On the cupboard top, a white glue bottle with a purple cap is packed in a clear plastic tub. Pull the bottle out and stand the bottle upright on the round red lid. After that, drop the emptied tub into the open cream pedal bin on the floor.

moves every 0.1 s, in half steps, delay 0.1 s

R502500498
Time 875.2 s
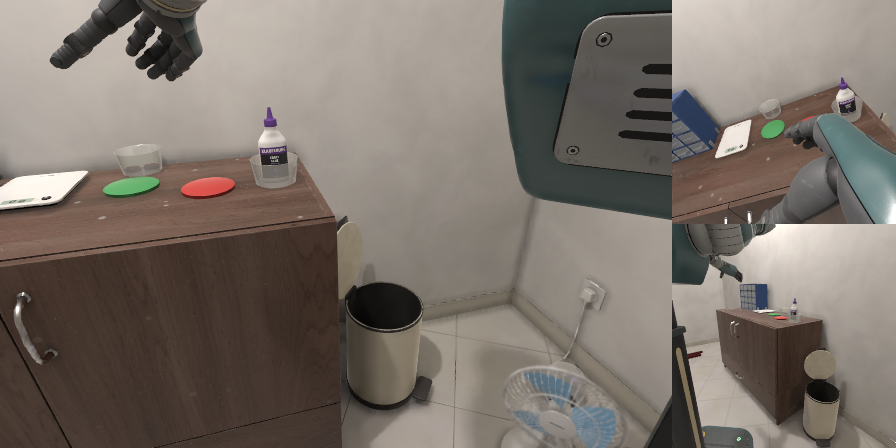C527 R439504362416553511513500599096t515488623i521606624m504606625r487607622l472604602e507446395

R506502515500498498500t500506501i500494501m500494500r500494500l500496502
R516506544501496496500t500511501i500489501m500488500r500488500l500491504
R528510573501494492500t500507502i500496501m500496500r500493500l500495503
R534512592500494488500t500516502i500493501m500495500r500495500l500496502
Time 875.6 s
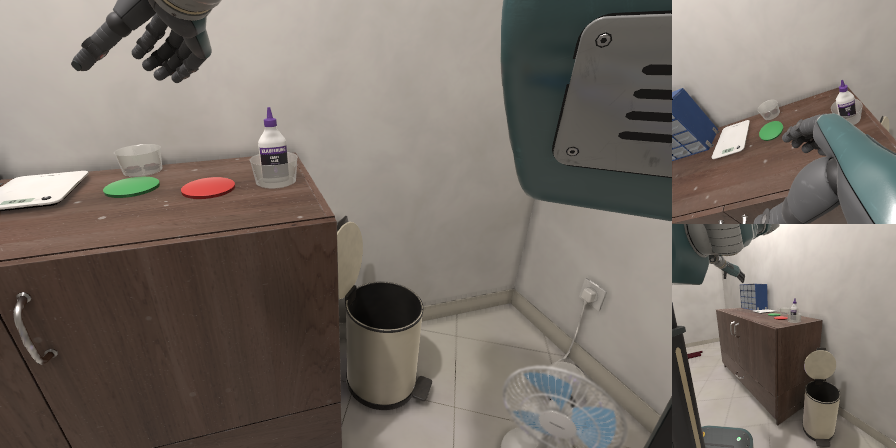C527 R442505370417556510511499599086t515497625i521597626m504598625r488597622l472597606e514446402

R537514602500492486500t500503500i500497500m500497500
R537516602502490484500t500507500i500495500e612508568
R537516602502488484500t501516500i500491501m500494500e617512560
R535514600502488484500t500497500i500501500m500499500e618524555
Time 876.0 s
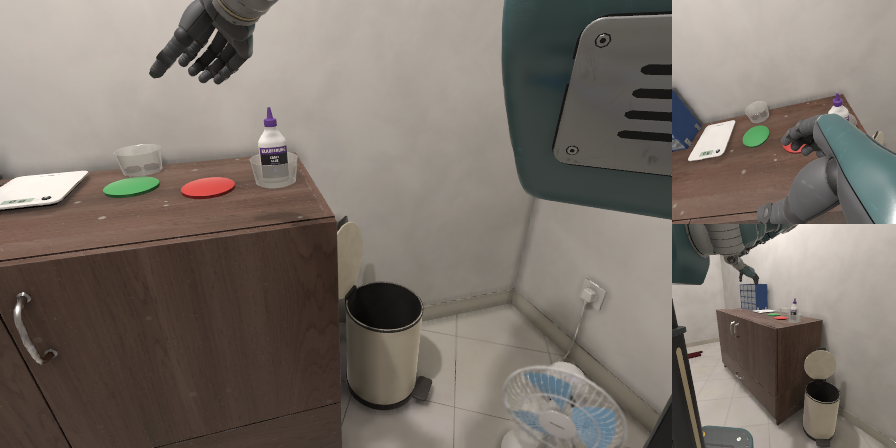C527 R448509389423563505505498600074t515505626i521592626m504595625r488595622l472596607e531447414

R535514602502488482500t500504500i500497500m500497500e620548553
R536514604501488480500t500488498i500506499m500502500e621566547
R536514604501488480500t500492498i500504499e614570536
R534514605504488481500e600566523
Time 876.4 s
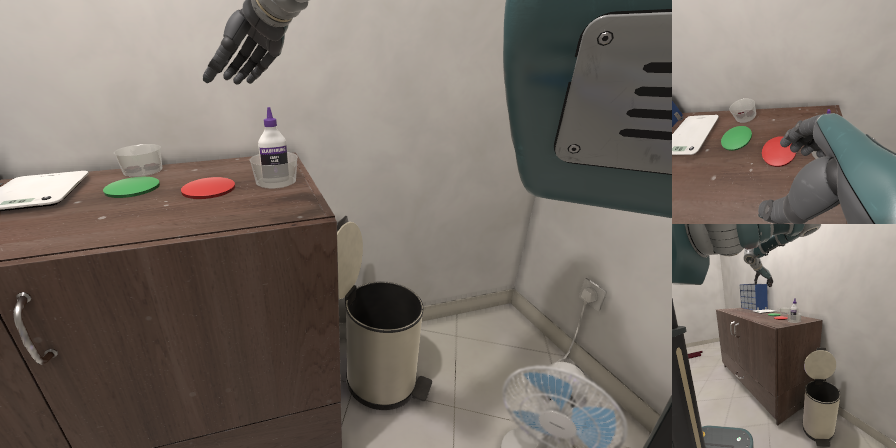C527 R456512411432573499496498600073t515505625i521592626m504593625r488595622l472596607e555456424

R533514603504488481500e586552511
R535516602503488479500e575542504
R535514602502488482500e563538500
R535514602502488482500e552534499
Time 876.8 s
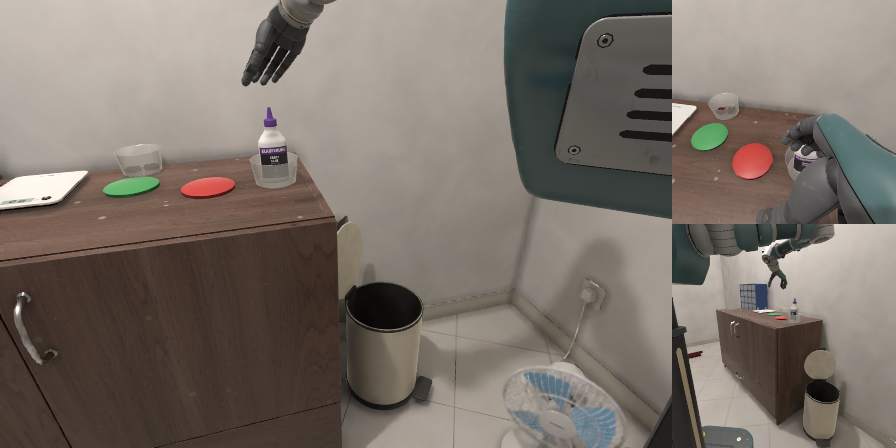C527 R464516435444583494485498599080t515499624i521594625m504594625r488595622l472596607e576468427

R536516604502488482500e538522497
R535514602504488483500e526512497
R531516601504490485500
R527524597502492486500
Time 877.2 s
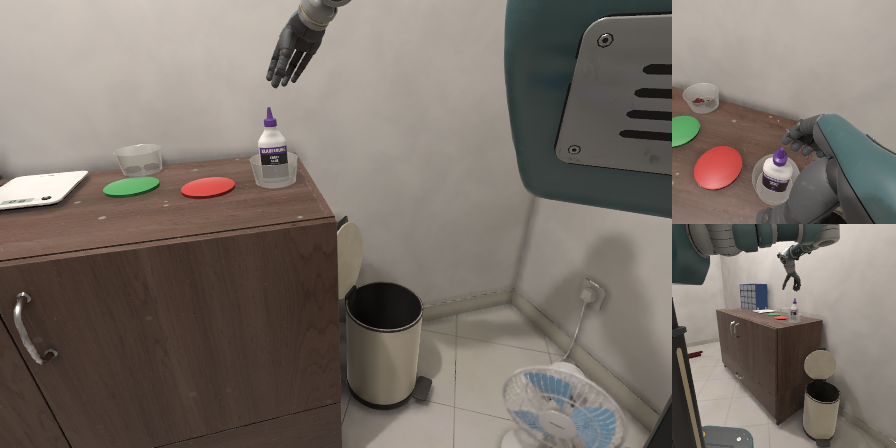C527 R471519454454588491478499597080t515499624i521594625m504594625r488595622l472596607e581471427

R512534581502492488500
R493544557503494492500e467514508
R482546531e461514509
R475542509e463508507
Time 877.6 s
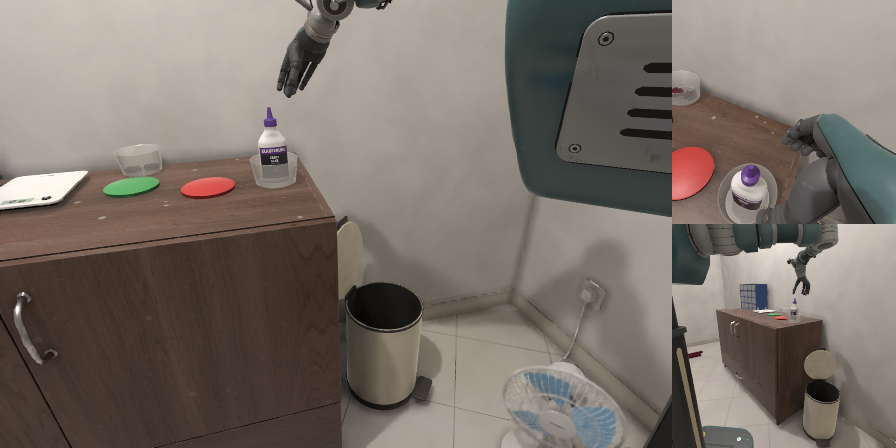C527 R472527470461591489473500596080t515499624i521594625m504594625r488595622l472596607e579473428

R481526496
R491512495500500500500
R499500496
hold
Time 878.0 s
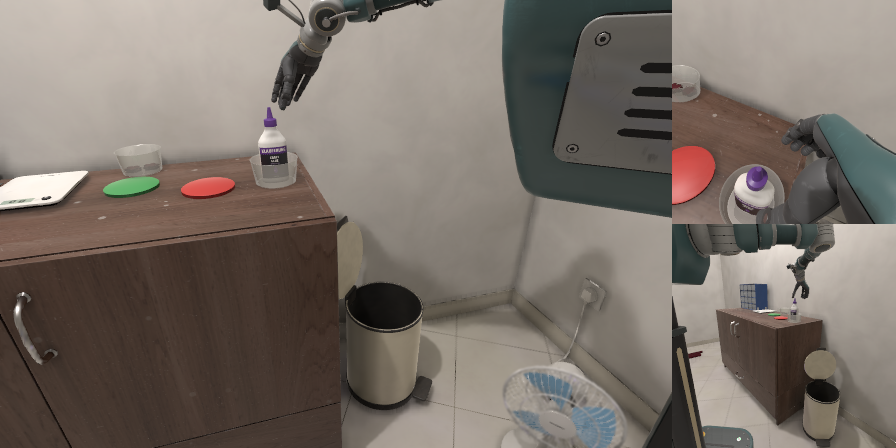C527 R469532471461592489473500596080t515499624i521594625m504594625r488595622l472596607e574474428

hold
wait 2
R501496494
hold
hold
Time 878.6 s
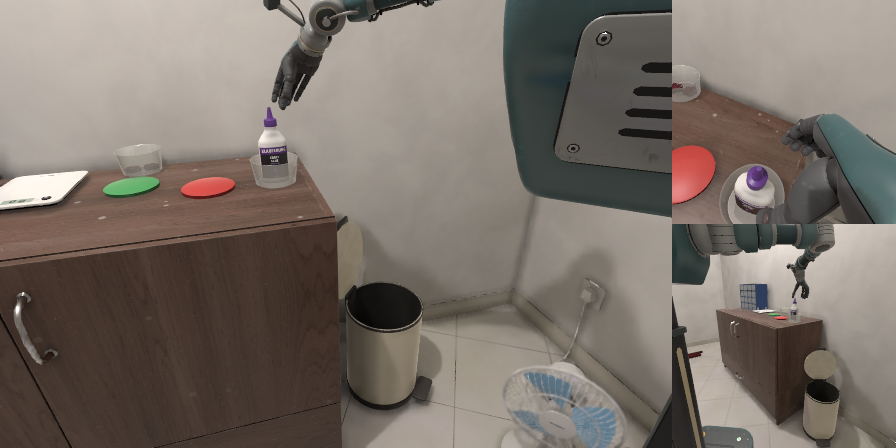C527 R469532470461592489473500596080t515499624i521594625m504594625r488595622l472596607e574474428

hold
R493528493t500505500i500497500m500497500r500497500l501489503
R487558490t500510500i500491500m500491500r500491500l501488503
R482578488t500513500i500488500m500488500r500488500l500490502
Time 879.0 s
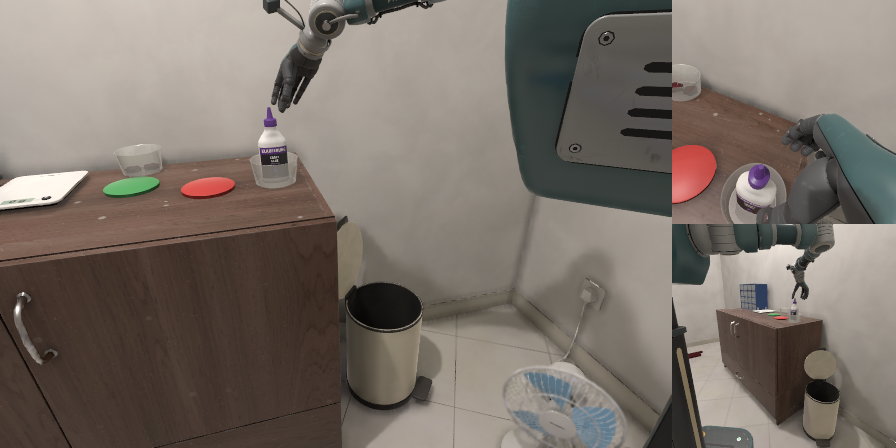C527 R468536470461592489473500596075t515502624i521592625m504592625r488593622l472589609e573474429

R482576488t500506500i500489500m500489500r500489500l500495500
R484568488t500504500i500495500m500495500r500495500
R489554489i500499500m500499500r500497500
R491540491t500512499i500495499m500498499
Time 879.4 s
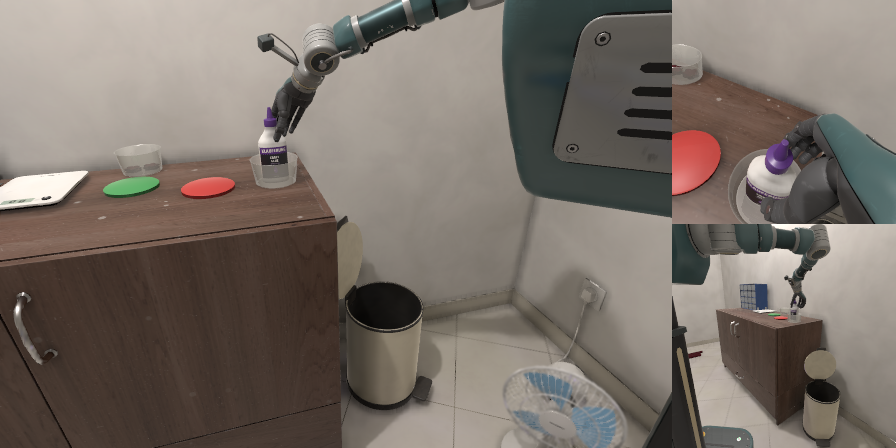C527 R464552468461592489473500596054t515512624i521581625m504581625r488581622l473582609e565479430

R495528495t500501500i500499500m500499500e478506501
R497514494t500507500i500495500m500497500
Rt500497500i500501500m500500501
Ri500501500
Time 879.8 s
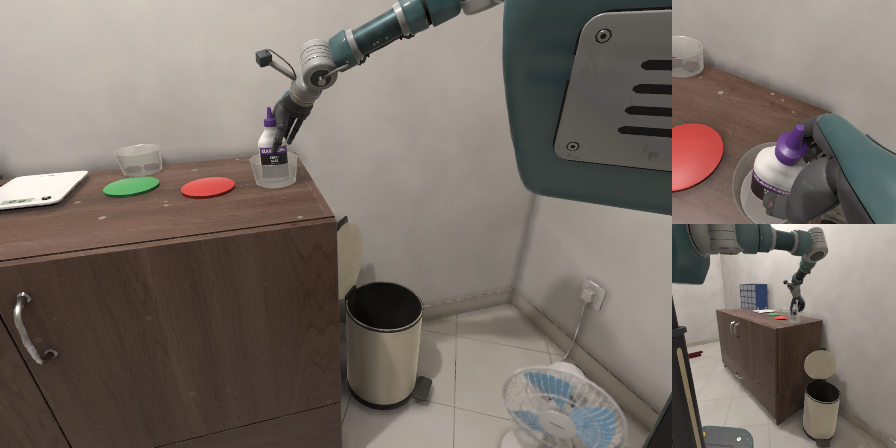C527 R463556468461591489473500596045t515518624i521578625m504578625r488580622l473582609e563480430

Rt500496500i500502500m500501500
R502498498
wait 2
R502498500
hold
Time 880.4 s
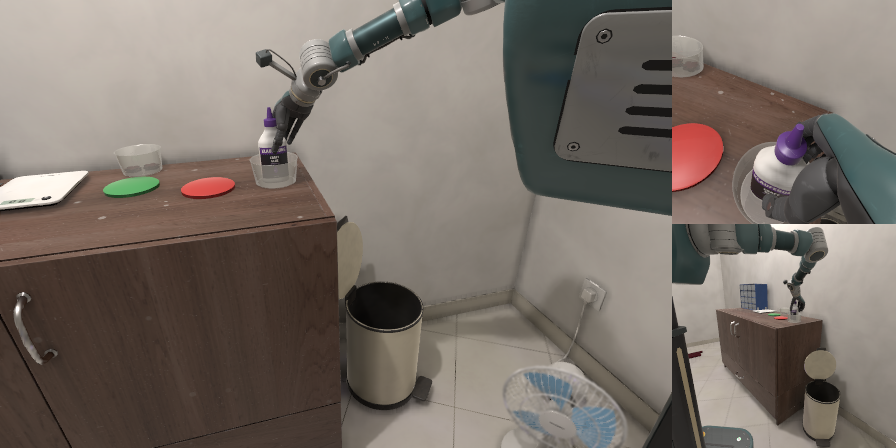C527 R463556468461591489473500596050t515514624i521579625m504579625r488580622l473582609e563480430

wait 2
Rt500505500i500495500m500495500r500495500l500495500
hold
Rt500505500i500495500m500495500r500495500l500495500
Rt500504500i500495500m500495500r500495500l500495500
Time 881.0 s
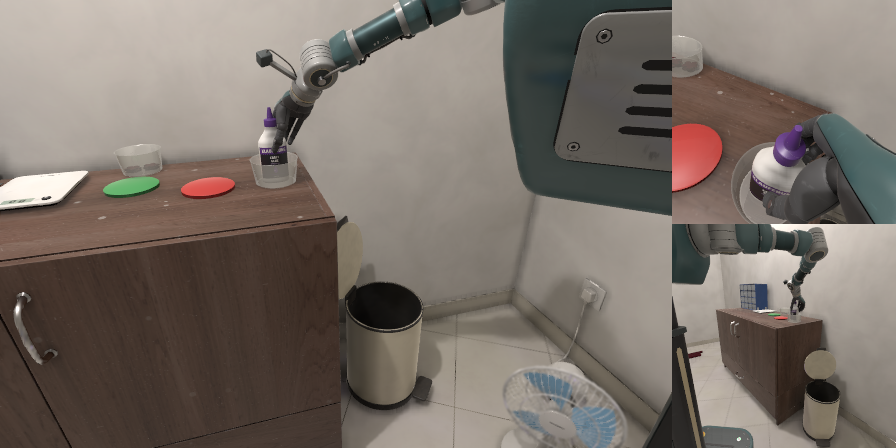C527 R463556468461592489473500596043t515518624i521576625m504576625r488577622l473578609e563480430

Rt500503500i500495500m500495500r500495500l500495500
Rt500499500i500499500m500499500r500494500l500495500
Rt501510498i500496499m500498499
Rt501520495i500492498m500496498r500498500
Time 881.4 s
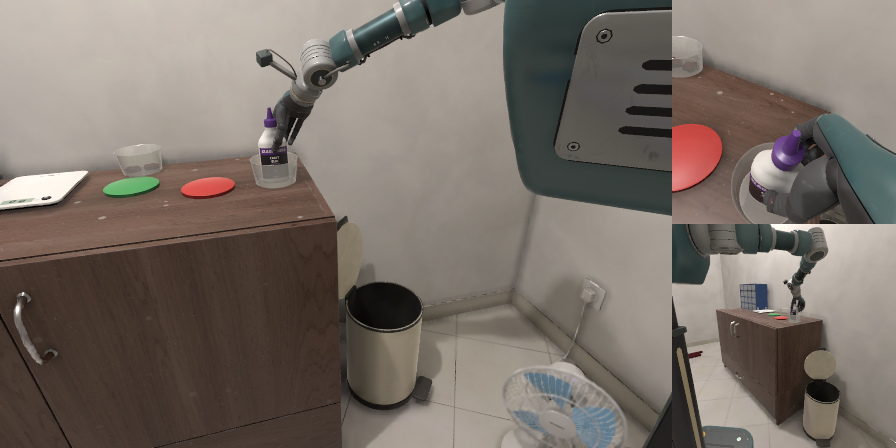C527 R463556468461591489473500596039t515519624i521573626m504572626r488570622l472572609e563480430

Rt502526493i500488497m500494498
R501498496t502523494i499487497m500493498
R501486496t502523494i499485497m500491498r500495499l500498500
R501464496
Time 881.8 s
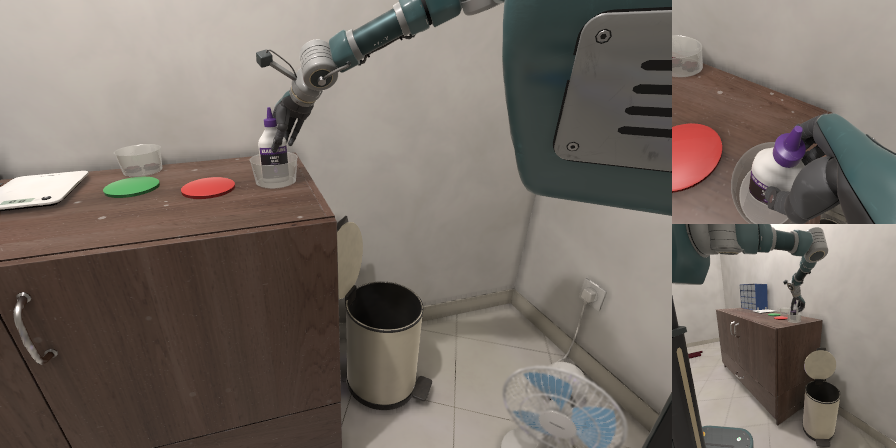C527 R463556468461592489473500596035t515523624i521573625m504573625r488569622l472570609e564480430

R500438498l500499500
R499418496
R499416496
R499428496
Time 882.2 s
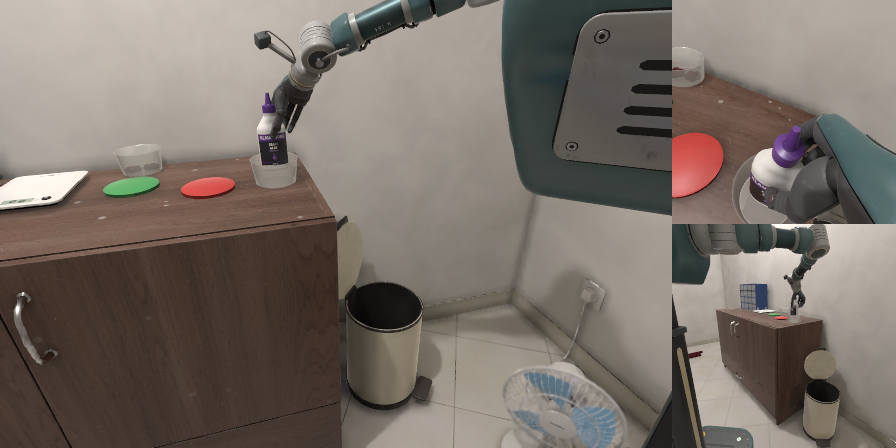C527 R463546468461592489473500596035t516522624i521572625m504572625r487567622l472569609e566477429

R500450498
hold
R502492498
hold
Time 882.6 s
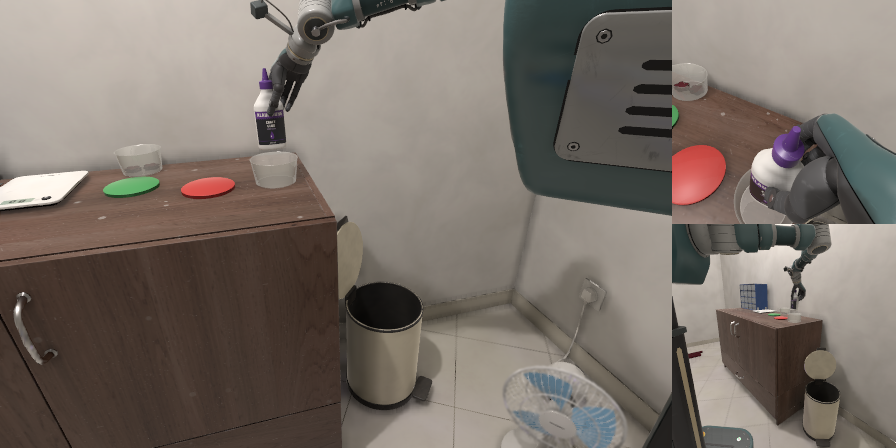C527 R463536468461592489473500596035t516522624i521572625m504572625r487567622l472569609e568474429

Rt500524493
R485496492502502500500
R458498485502506500500
R430498477500512500500e421490498
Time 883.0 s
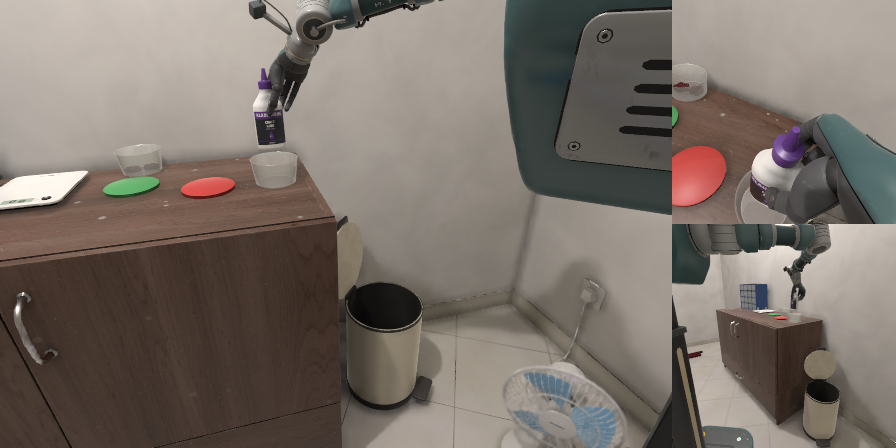C527 R461536467461592490474500597035t515522624i521572625m504572626r487567622l472569609e567474429

R414500473500516500500e400490493
R406500472500520500500e389490484
R403502470502522500500
R408510472502520500500
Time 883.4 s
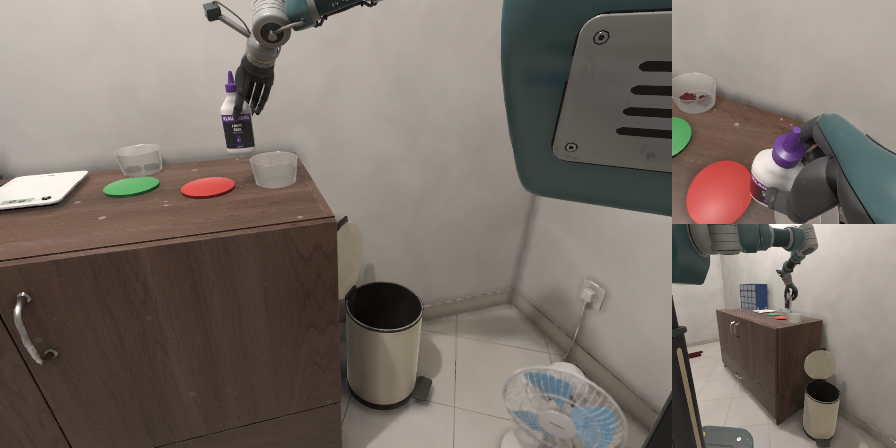C527 R443537463461592494486500599035t515522624i521572625m504572626r487567622l472569609e549472427

R418528472502518500500
R437544478500514502500
R458554485
R479554493
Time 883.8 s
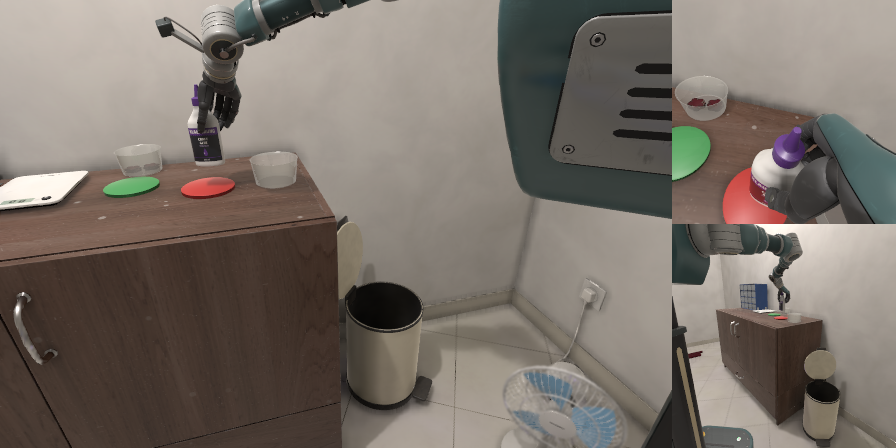C527 R427544458460592499497500600035t515522624i521572625m504572626r487567622l472569609e528475421

R493548495
R499538496
R501526496
R501514496
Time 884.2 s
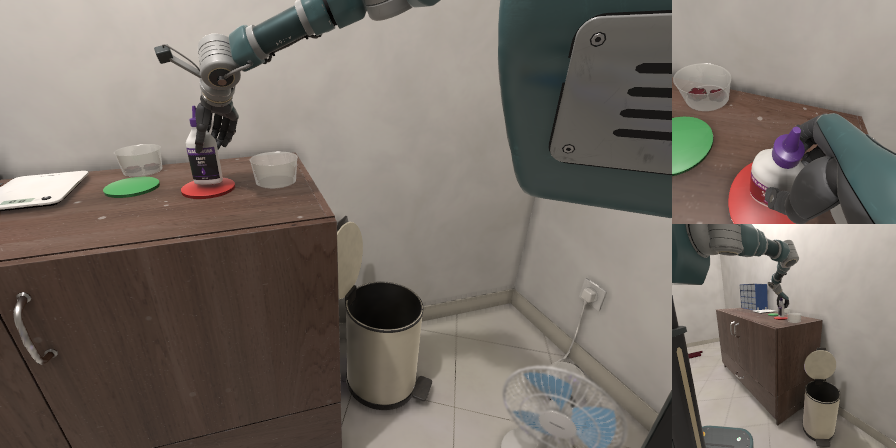C527 R425554458460592499497500600035t515522624i521572625m504572626r487567622l472569609e523481419

R502504498
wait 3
R501500496t500512498i500493499m500496499r500498500
Rt500499500i500499500m500499500r500499500
Ri500501500m500501500r500501500l500501500
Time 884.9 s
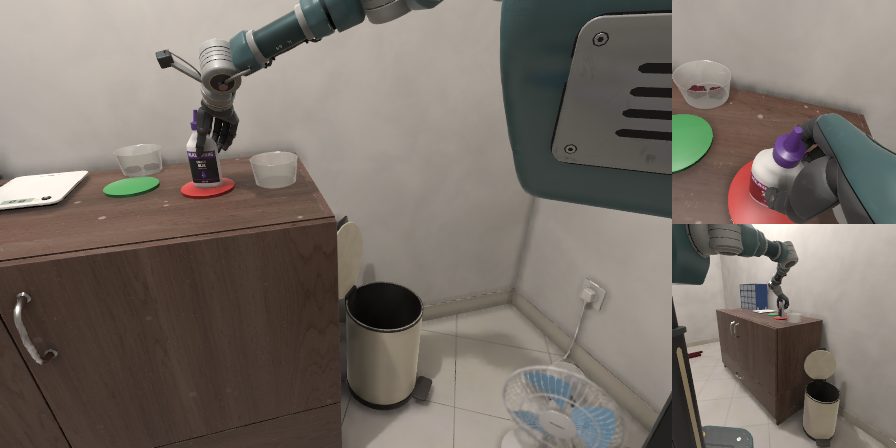C527 R425555458460591499497500600035t515522624i521572625m504572626r487567622l472569609e523483419

Rt500499500i500502500m500502500r500502500l500502500
Rt500499500i500502500m500503500r500503500l500503500
Rt500498500i500502500m500503500r500503500l500504500
Rt500492500i500507500m500507500r500511500l501510500
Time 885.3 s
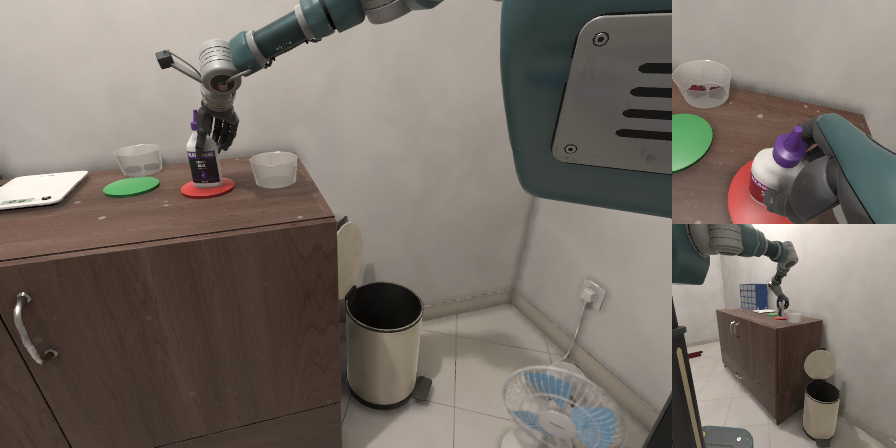C527 R425555458460592499497500600040t515520624i521575626m504575626r487569622l472570609e523483419

Rt500492500i500508500m500507500r500511500l500513500
Ri500505499r500510500
hold
hold
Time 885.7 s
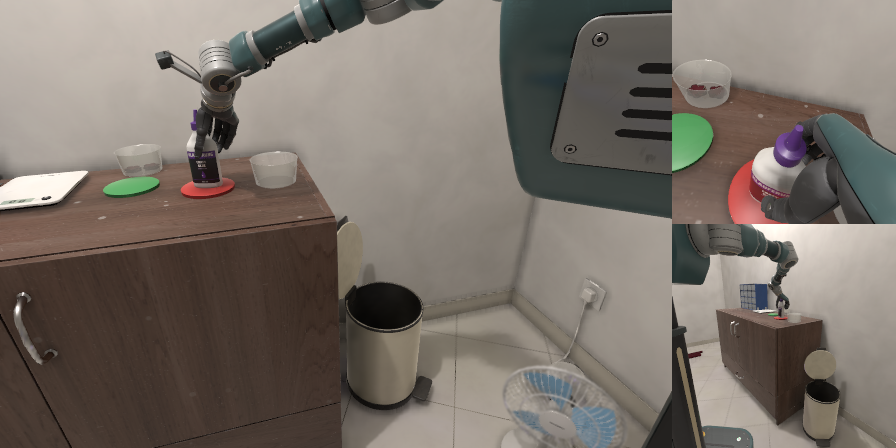C527 R425555458460592499497500600056t515512624i521582625m504582626r487582622l472584609e523483419

hold
R514492498
R536484499
R563474506500502500500
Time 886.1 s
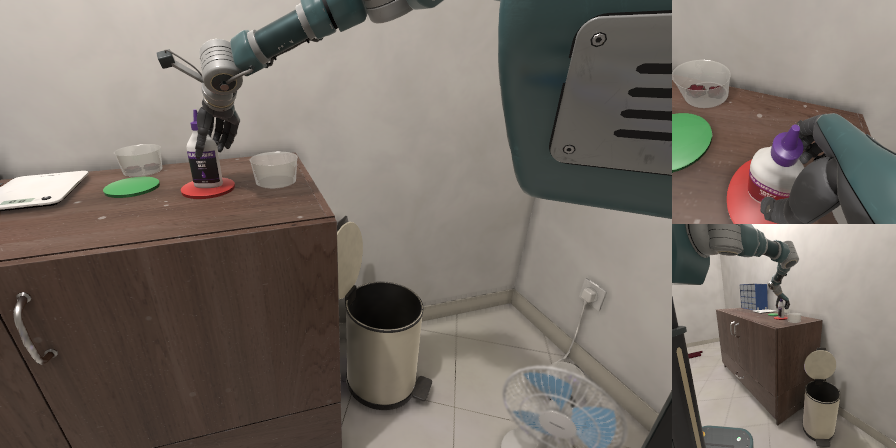C527 R426555458460592499497500600056t515511624i521582625m504582626r487583622l472584609e523482419

R587470515
R596472528500510498500
R600480542499520496500e565478520
R593486550499530494500e548484512
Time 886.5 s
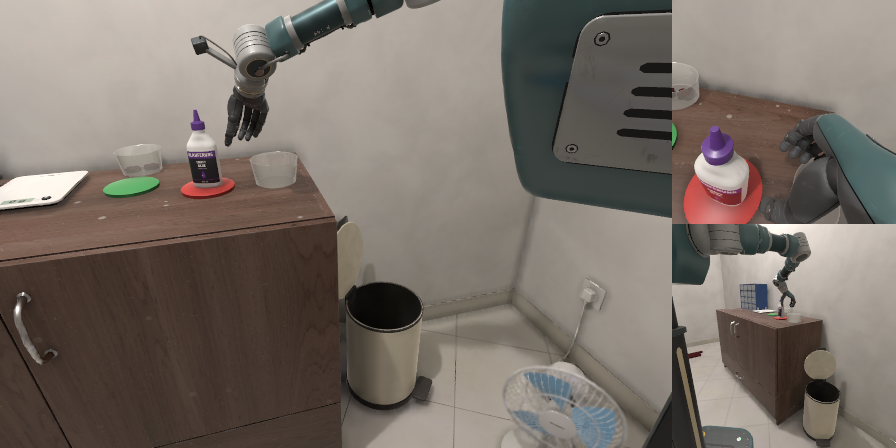C527 R444549463460592501503500600056t515511624i521582625m504582626r487583622l472584609e539477426

R586490555499534494500
R578500555499534494500
R567512550499530496500
R551524536499522496500
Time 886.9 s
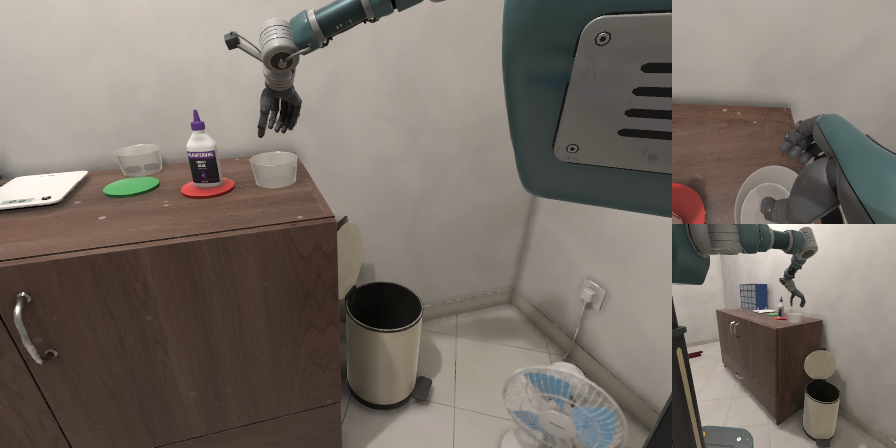C527 R461549475465593509525500597056t515511624i521582625m504582626r487583622l472584609e548475428

R531532520500516498500
R515528508
R504514501502504500500
hold
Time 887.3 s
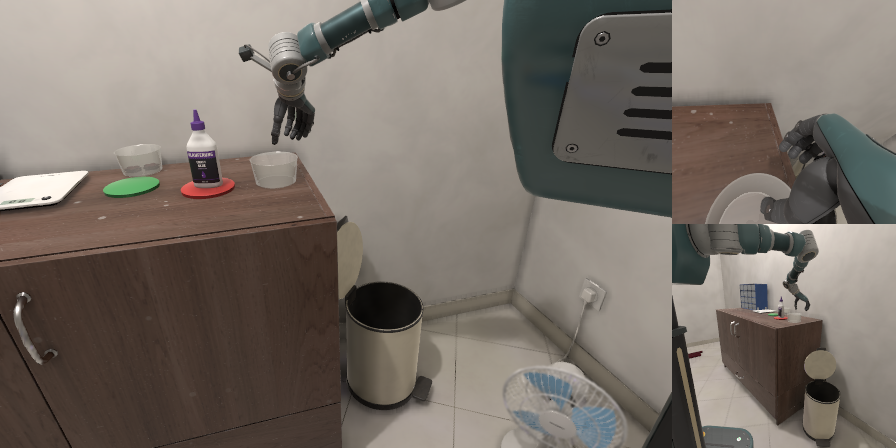C527 R467555480467594512535500594056t515511624i521582625m504582626r487583622l472584609e549478428

hold
hold
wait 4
R499514496t500507500i500494500m500494499r500494500l500495500
R499532496t500512500i500489500m500488499r500489500l500489500
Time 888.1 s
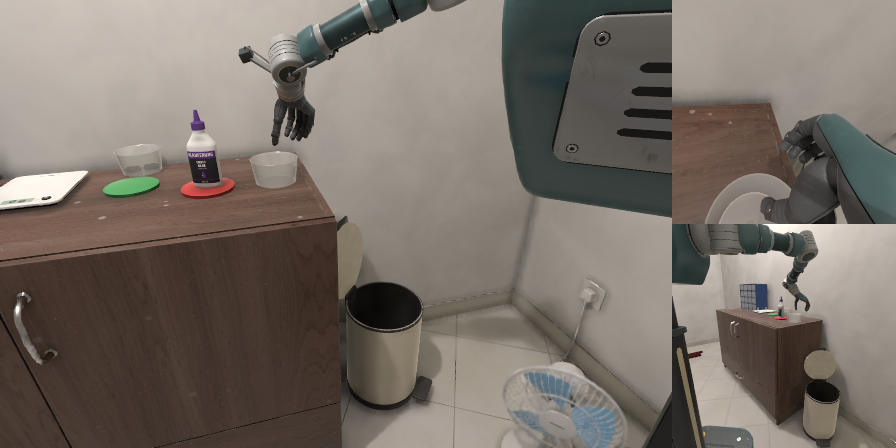C527 R467556479467593513535500594054t515513624i521581625m504581626r487581622l472583609e548479428

R499542496t500513500i500488501m500488500r500488499l500489500
R500538498t500510500i500489500m500488500r500487499l500489500
R499532496t500509500i500490500m500493500r500494500
R499528496t500502500i500495500m500495500r500495500l500495500
